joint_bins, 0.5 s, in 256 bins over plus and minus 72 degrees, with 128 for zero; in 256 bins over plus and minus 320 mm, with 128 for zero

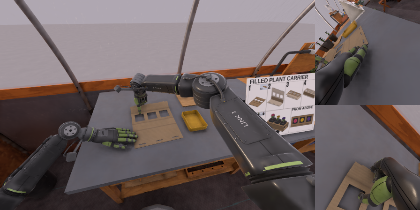R joints 98 6 -110 58 -93 63 -123, 621 -15 832, -21 1 -98, 98 -2 -21, 34, tips 15 15 124, 14 83 125, 6 43 74, -10 41 66, -21 39 60. L joints 35 40 -36 102 89 -74 -53, 432 117 768, 5 -19 -98, -2 98 -20, 30, tips 55 -104 74, 28 -143 97, 5 -154 101, -17 -144 99, -39 -121 88. Torso joints 305. Base. Camera 105 -17 1284, 75 -16 -64, -21 -98 0

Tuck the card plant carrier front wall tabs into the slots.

145 141 121 174 105 125 168 46 128 128 128 128 126 128 128 128 128 128 128 128 128 128 128 128 128 128 128 128 128 128 38 128 128 128 128 128 128 128 129 128 128 128 128 128 128 128 128 128 128 128
